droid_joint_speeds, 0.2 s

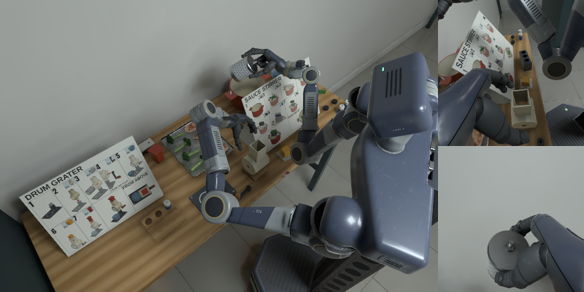R joints 2 27 43 121 46 -73 16, 516 -326 402, 78 54 -31, 62 -63 47, 65, tips 15 7 125, 24 89 128, 6 86 125, -10 42 56, -22 41 51. L joints 2 77 -62 59 106 -94 -31, 421 -92 273, -44 8 -89, 14 99 2, 80, tips 15 1 124, 24 -94 126, 6 -94 125, -10 -40 66, -22 -39 60. Torso joints 681. Base. Camera 208 564 1173, 26 -52 -81, -90 -43 -1

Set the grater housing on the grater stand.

[0.02, 0.02, 0.00, 0.00, 0.00, -0.02, 0.00, 0.48, 0.000, 0.000, 0.000, 0.000, 0.000, 0.000, 0.000, 0.000, 0.000, 0.000, 0.000, 0.000, 0.000, 0.000, 0.000, -0.72, 0.18, -0.05, -0.88, 0.06, -0.20, -0.74, 0.17, 0.000, 0.000, 0.000, 0.000, 0.000, 0.000, 0.000, 0.000, 0.000, 0.000, 0.000, 0.000, 0.000, 0.000, 0.000, -0.002, 0.000, 0.000, 0.00]
